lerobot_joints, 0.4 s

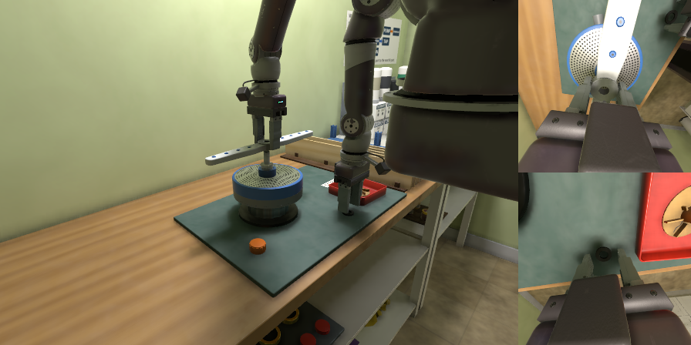R joints -9 44 54 85 3 -4 6, 343 -146 900, 1 0 -100, 0 -100 0, 48. L joints -23 45 25 67 0 43 -67, 509 3 1075, 0 0 -100, -100 0 0, 47. Torso joints 916. Base. Camera -6 497 1266, 69 -62 -36, -68 -74 -3
{"right_j1.pos": -9.0, "right_j2.pos": 44.1, "right_j3.pos": 54.3, "right_j4.pos": 84.8, "right_j5.pos": 2.9, "right_j6.pos": -3.6, "right_j7.pos": 6.4, "right_grip.pos": 51, "left_j1.pos": -22.6, "left_j2.pos": 45.1, "left_j3.pos": 24.9, "left_j4.pos": 66.8, "left_j5.pos": -0.4, "left_j6.pos": 43.2, "left_j7.pos": -67.0, "left_grip.pos": 50, "t1.pos": 916.5, "forward.pos": 0.0, "left.pos": 0.0, "turn_left.pos": 0.0}

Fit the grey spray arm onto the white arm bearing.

{"right_j1.pos": -9.4, "right_j2.pos": 44.1, "right_j3.pos": 54.3, "right_j4.pos": 84.7, "right_j5.pos": 2.9, "right_j6.pos": -3.5, "right_j7.pos": 6.7, "right_grip.pos": 51, "left_j1.pos": -22.6, "left_j2.pos": 44.9, "left_j3.pos": 25.1, "left_j4.pos": 67.1, "left_j5.pos": -0.4, "left_j6.pos": 43.0, "left_j7.pos": -67.1, "left_grip.pos": 40, "t1.pos": 916.5, "forward.pos": 0.1, "left.pos": 0.1, "turn_left.pos": 0.0}
